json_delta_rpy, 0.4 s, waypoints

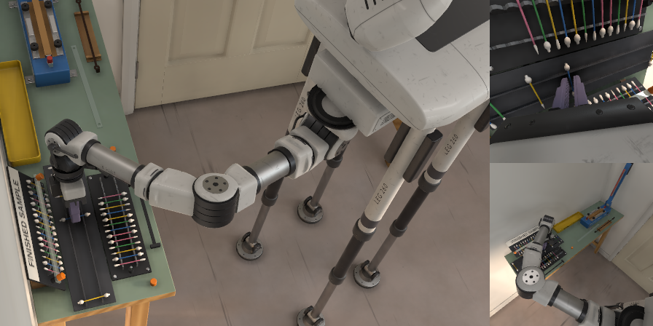R 773 -228 824, 12 31 -94, 31 89 34, 10. Camera 1195 551 2441, -44 -34 -83, -77 62 15

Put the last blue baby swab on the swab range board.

{"arm": {"position": {"x": -0.4, "y": 0.7, "z": -1.0}, "grip": 0.00}}
